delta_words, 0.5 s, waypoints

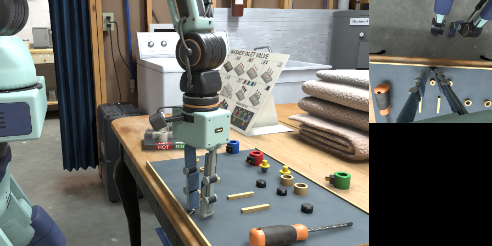R 28 320 637, 0 100 0, -62 0 79, 28. Camera 1112, 0 25 97, 100 0 0

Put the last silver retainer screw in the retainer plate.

R left 1 down 3
